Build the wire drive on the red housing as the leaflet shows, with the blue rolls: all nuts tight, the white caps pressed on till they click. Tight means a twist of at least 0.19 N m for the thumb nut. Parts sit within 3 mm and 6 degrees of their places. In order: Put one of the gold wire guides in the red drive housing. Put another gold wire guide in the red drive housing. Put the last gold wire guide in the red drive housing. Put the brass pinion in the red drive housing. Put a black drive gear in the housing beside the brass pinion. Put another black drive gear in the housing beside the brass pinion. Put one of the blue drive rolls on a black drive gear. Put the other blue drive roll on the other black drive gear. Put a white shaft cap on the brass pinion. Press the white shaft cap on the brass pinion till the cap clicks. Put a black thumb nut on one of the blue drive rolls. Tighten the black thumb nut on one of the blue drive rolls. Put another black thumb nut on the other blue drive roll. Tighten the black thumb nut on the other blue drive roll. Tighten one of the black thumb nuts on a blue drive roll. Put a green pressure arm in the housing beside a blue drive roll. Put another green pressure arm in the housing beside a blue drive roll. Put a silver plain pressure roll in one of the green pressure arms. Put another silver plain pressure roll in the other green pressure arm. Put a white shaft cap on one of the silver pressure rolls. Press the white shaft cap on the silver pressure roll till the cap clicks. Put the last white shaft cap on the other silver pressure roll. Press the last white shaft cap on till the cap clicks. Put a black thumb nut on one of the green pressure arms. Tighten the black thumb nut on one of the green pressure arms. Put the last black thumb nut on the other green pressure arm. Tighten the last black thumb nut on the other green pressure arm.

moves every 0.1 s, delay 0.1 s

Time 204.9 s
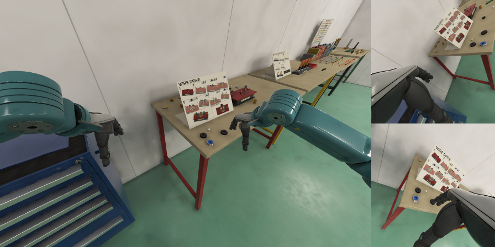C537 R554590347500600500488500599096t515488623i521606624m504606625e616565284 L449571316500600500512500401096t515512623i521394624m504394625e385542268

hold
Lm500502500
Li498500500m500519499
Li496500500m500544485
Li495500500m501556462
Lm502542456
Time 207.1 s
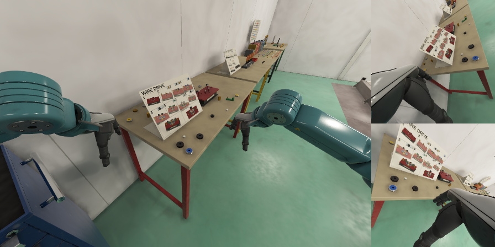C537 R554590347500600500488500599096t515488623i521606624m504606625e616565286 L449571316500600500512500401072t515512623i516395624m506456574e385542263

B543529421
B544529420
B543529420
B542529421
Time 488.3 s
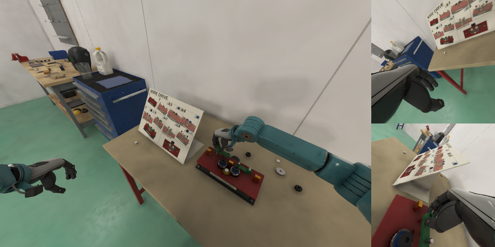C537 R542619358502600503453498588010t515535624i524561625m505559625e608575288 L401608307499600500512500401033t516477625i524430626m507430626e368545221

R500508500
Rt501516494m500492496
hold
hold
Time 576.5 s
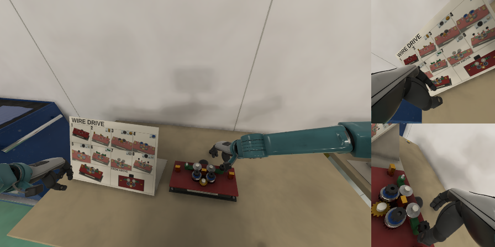C537 R540622341500600500462500593067t515502624i524584625m507584625e611543294 L400608308500600500511500401009t515471625i515436625m506456574e368545221

R494500500t503507500
R489500501t503508500
R488500504t502509500
R490500508t502510500
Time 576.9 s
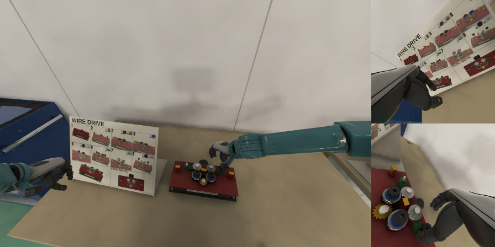C537 R537622340501600500462501593065t517504624i524584625m507584625e610543295 L400608308500600500511500401009t515471625i515436625m506456574e368545221

R495500512t500510500
R499499513t498509500
R505499513t496508500
R510500511t494505500e503495498
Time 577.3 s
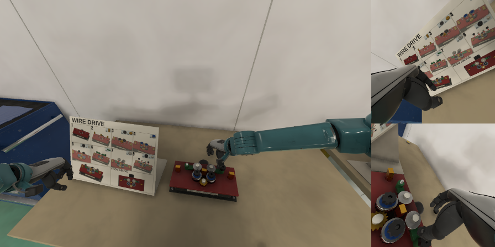C537 R535622344500600499462501593057t521512624i524584625m507584625e607544298 L401608308500600500511500401009t515471625i515436625m506456574e368545221

R514500507t493502500
R514500503t492498500
R509501500t495495500
Rt496493500
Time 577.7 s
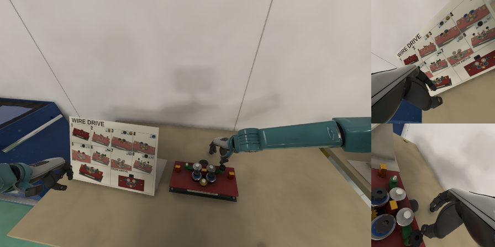C537 R540622347500600500463500593051t515518624i524584625m507584625e609542296 L400608308500600500511500401009t515471625i515436625m506456574e368545221

Rt498492500
Rt500492500
Rt501491500
R501499502t503503500i500494500m500495500
R502498506t504504500i500489500m500489500
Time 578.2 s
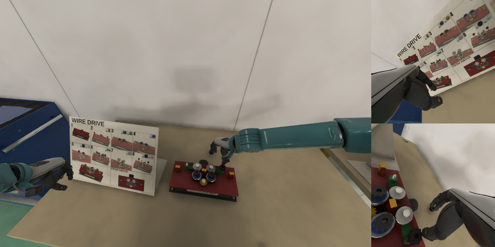C537 R540622347500600500462500593055t511514624i524584625m507584625e609542296 L400608308500600500511500401009t515471625i515436625m506456574e368545221

R502495507i500488500m500488500
R501491505t502504500i500495500m500495500
R501491494t501503500i500497500m500497500
R502495479t500503500
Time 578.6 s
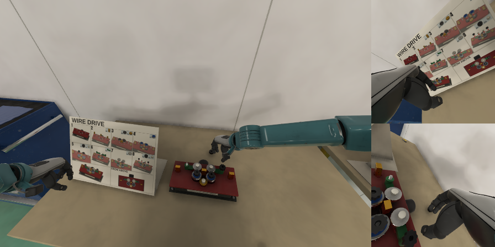C537 R540620349500600500462500593040t515517624i524572625m507573625e609541296 L400608308500600500511500401009t515471625i515436625m506456574e368545221

R503499469t500503500m500498500
R504500466t500502500i500499500e513501488
R503500474500495500500t501509499i499495499m500495499
R501500487500486500500t500501500i500499500m500499500
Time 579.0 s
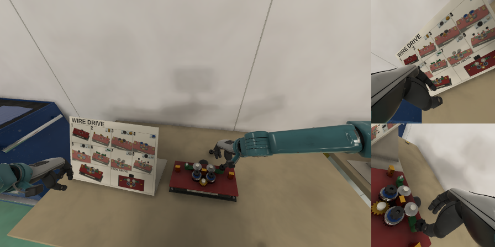C537 R542619338500600500462500593036t515521624i524571625m507572625e614542292 L400608308500600500511500401009t515471625i515436625m506456574e368545221

R500501497500484500500t500506499i500497499m500497499
R500502500499490500500t499497501i500503501m500502501
R500505500
R500511500
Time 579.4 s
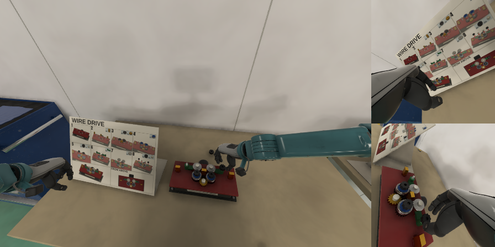C537 R542619335500600500447500585028t515525624i524569625m507569625e617540289 L400608308500600500511500401009t515471625i515436625m506456574e368545221

R500512500t500499500m500501500
R500507500
hold
hold
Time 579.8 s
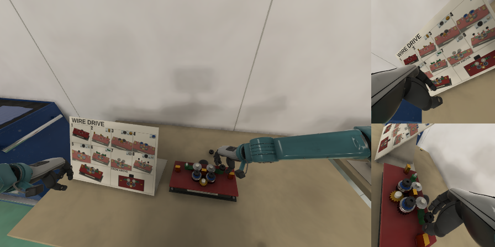C537 R542623335500600500447501585034t515522624i523571626m507571625e616542290 L400608308500600500511500401009t515471625i515436625m506456574e368545221

R500501500t500503500i500496500m500497500
R500502501t500505500i500494500m500495500
Rt500505500i500494500m500495500
R500500500t500504500i500493500m500495500
Rt500501500i500493500m500495500
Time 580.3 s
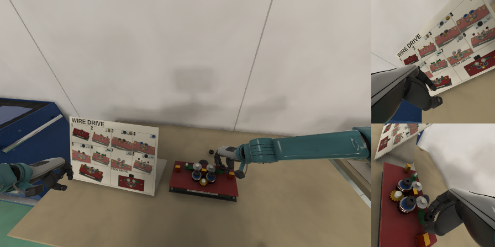C537 R542623335500600500447501585025t515526624i523566626m507567625e616543290 L400608308500600500511500401009t515471625i515436625m506456574e368545221

R500500500500504500500t500499500i500493500m500495500
R500501500500522500500i500499499m500494500e494507506
R500501499500541500500t500502500i500496499m500499500
R500501499500552500500t502516496i499490497m499494497e473516522
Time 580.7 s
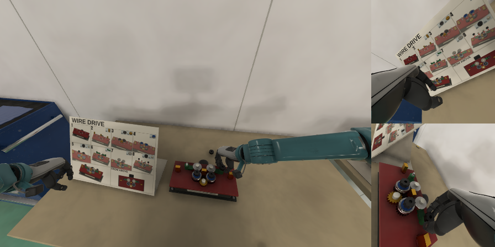C537 R542623335500600499457501590022t515525625i524562626m507562626e615544291 L400608308500600500511500401009t515471625i515436625m506456574e368545221

R501501499500555499500t503530490i497484495m499487494
R501500500501556499500t505537484i496480492m499481490e459515527
R501500500501552499500
R501500499500533499500t507534486m498482491
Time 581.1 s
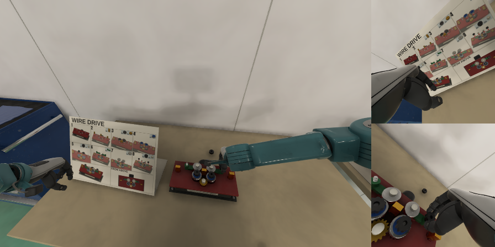C537 R542623335500600500532500595017t513529624i524560626m507562625e602550300 L401608308500600500511500401009t515471625i515436625m506456574e368545221

Rt508527490i497486495m497486493
Rt510528490m497484493
R501500499t510531488i496484494m499483492
R501500499500500500500t510535485i496481492m500481491
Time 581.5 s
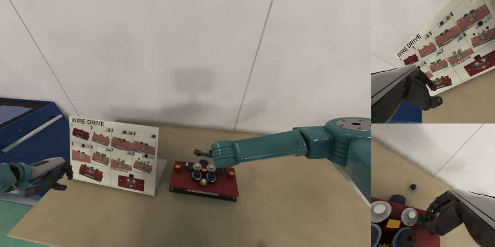C537 R542623335500600500558500582016t511529624i525559626m506562625e596553303 L401608308500600500511500401009t515471625i515436625m506456574e368545221

Rt510536484
Ri496480491m499481490
R500500500500512500500
R500500500500534500500t508530488i494484493m497484492e476509509
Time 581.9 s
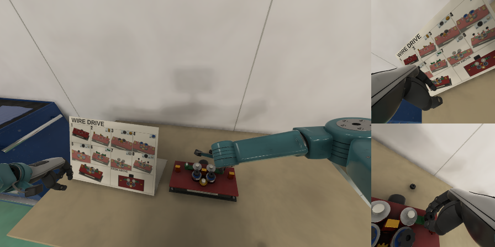C537 R542623335500600500558500581016t513529624i527559626m508562625e596553303 L400608308500600500511500401009t515471625i515436625m506456574e368545221

R500500500500538500500t510530488i494485494
R500500499500522499500t511533486i494483493m499483492
Rt513536483i495481492m499480490
hold
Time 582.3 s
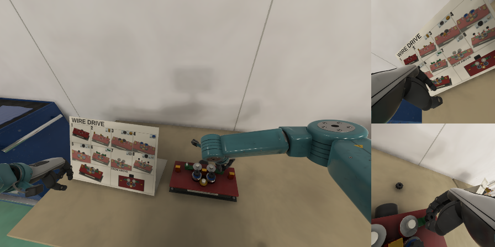C537 R542623335500600500585499553016t510530624i525558626m506562625e588557306 L401608308500600500511500401009t515471625i515436625m506456574e368545221

Rt514536484
R499500500500503501500
R499500500500514501500e491498504
R499500500499527500500t514537483m494479489e481491508
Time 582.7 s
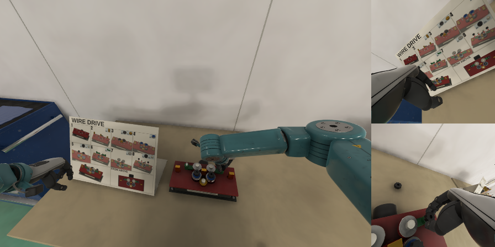C537 R542623335501600500586499551016t512529624i526558626m511562625e588557306 L400608308500600500511500401009t515471625i515436625m506456574e368545221

R499500500499534500500e476486510
R499500500500534500500t518537483m493478489e478485508
R499500499500522500500
R499500499500509500500t521537483m493477488
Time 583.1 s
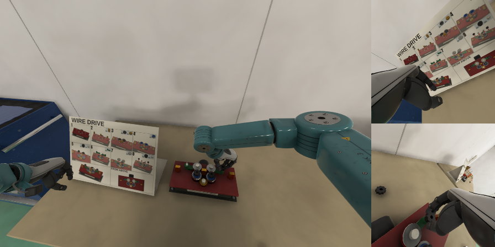C537 R542623335500600500599500512015t508530623i526557625m512563625e580552309 L401608308500600500511500401009t515471625i515436625m506456574e368545221

Rt522537482m493476487
hold
Rt523537481i494482491
Rt513520494i496490496m498487494
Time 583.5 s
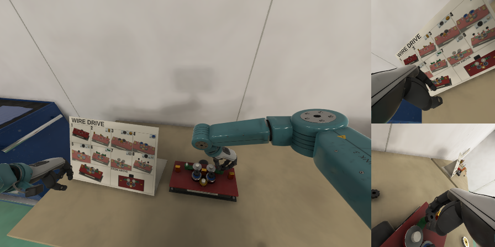C537 R542623335501600500600499505015t508530623i526557625m509563626e579552309 L400608308500600500511500401009t515471625i515436625m506456574e368545221

R500499499t499500500i500499500m501500500
Rt499499500i500501500m501501500
Rt500498500i500501500m501501500
Rt502498500i500502500m501501500
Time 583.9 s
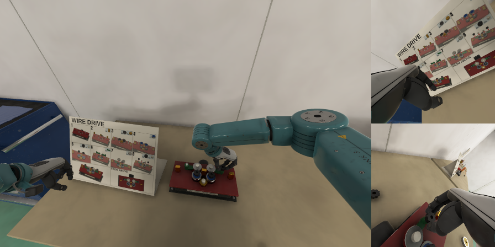C537 R542623335500600500600500504018t506529623i527558626m509565626e579552309 L400608308500600500511500401009t515471625i515436625m506456574e368545221

R500500499t502497500i499502500m501502500
R500501499500488500500t504493500i499511499m500507499
R500501500500466500500t505494501i499514499m498507499e513489498
R500500500500450500500t505496501i497513499m497504500
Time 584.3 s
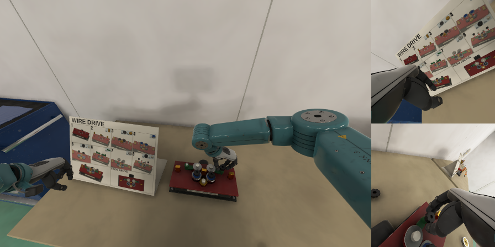C537 R542623335500600500600500510025t508525623i527563626m510568626e579551309 L400608308500600500511500401009t515471625i515436625m506456574e368545221

R500499500500444500500t504499501i498504500m497500500e527480493
R500500500500443500500i498499500
R500500500500443500500t502501500e537482485
R500500500499444500500i500498500
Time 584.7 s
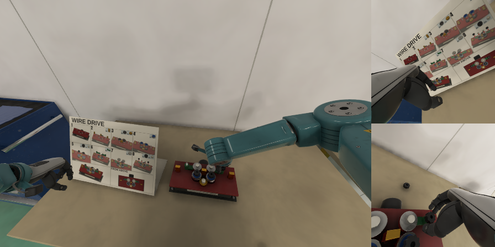C537 R542623335501600500565499576036t514521624i524573625m507572626e590544307 L401608308500600500511500401009t515471625i515436625m506456574e368545221

R500499500499444501500e546495473
R500500500499443501500e550503467
R502500500500443501500
R502499501501456501500
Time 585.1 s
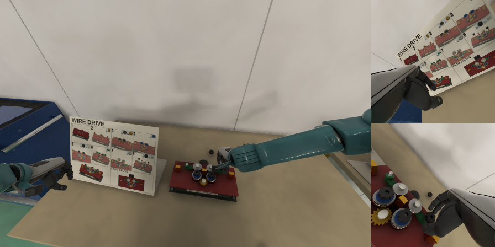C537 R542624335501600499489501599034t515522624i524571625m507572625e608541297 L400608308500600500511500401009t515471625i515436625m506456574e368545221

R500498502501478502500
R500499502500494501500
hold
hold
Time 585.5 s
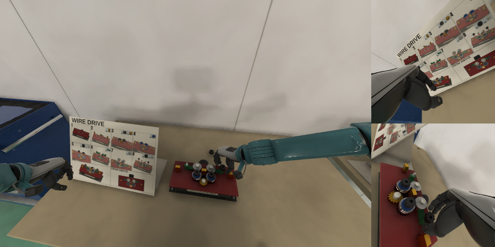C537 R542623335500600500450500587034t515522624i524571625m507572625e614539292 L400608308500600500511500401009t515471625i515436625m506456574e368545221

hold
hold
Rt500505500i500496500m500495500
hold
Ri500496500m500495500
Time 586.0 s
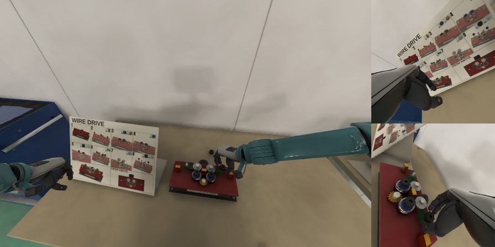C537 R542623335500600500451500587030t515524624i524569625m507569626e614539292 L400608308500600500511500401009t515471625i515436625m506456574e368545221

Rt500504500i500496500m500494500
Rt500504500i500496500m500494500
Rt500499500i500496500m500494500
Ri500496501m500499500
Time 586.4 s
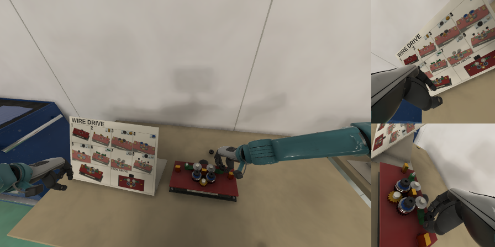C537 R542623335500600500451500587021t515527625i524564625m507563626e614539292 L400608308500600500511500401009t515471625i515436625m506456574e368545221

Ri500496500
Rt501508498i499498499m499495498
Rt502521494i498492496m499489495
Rt503528490i498488495m499486493
Rt502526491i498488496m499487494
R499500500500504500500
R499500500500512500500e501512500
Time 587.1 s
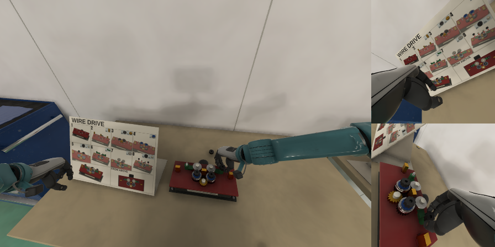C537 R542623335500600500451500587017t515529624i524562625m506561625e614539292 L400608308500600500511500401009t515471625i515436625m506456574e368545221

R499500500500518500500
R499500500500520500500t504525491
R499500500500521500500t506527490i498489496m500486493
R500500500500521500500t509530488i498488495m500483492
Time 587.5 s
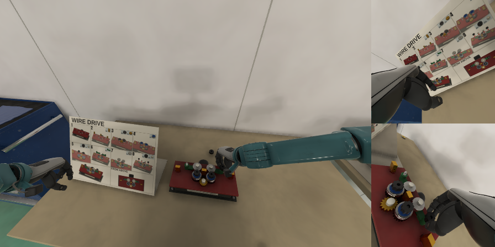C537 R542623335500600500474500597017t510529624i524560625m506562625e613544293 L401608308500600500511500401009t515471625i515436625m506456574e368545221

R499500500500521500500t511533486i497486495m499481491
R499500499500520500500t513535485i497486494m498480490
R498500499500516500500
Rt515534485
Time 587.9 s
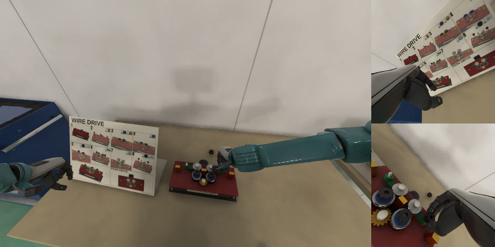C537 R542623335500600500503500600015t507531623i524560624m507562625e608547296 L400608308500600500511500401009t515471625i515436625m506456574e368545221

hold
Rt518534485m497480490
hold
R498500499499502500500
